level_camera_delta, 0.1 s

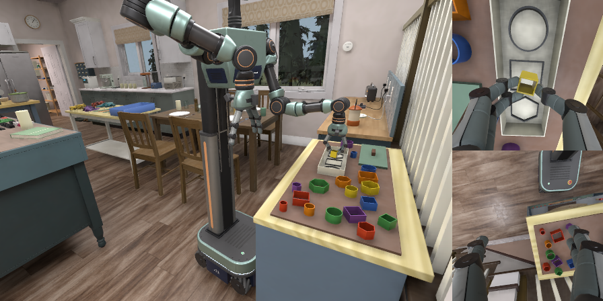R 53 226 717, 0 100 0, 64 0 77, 126, tips 0 -75 146, 12 74 147, -12 74 147. L 538 452 1082, 0 100 0, -87 0 49, 18, tips 0 19 145, 12 -20 147, -12 -14 146. Base. Camera 534, -2 36 93, 100 5 0

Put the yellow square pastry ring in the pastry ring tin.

R500500500500500500500 L501503502500496499485t500491497i500513495m500501499 B500500500
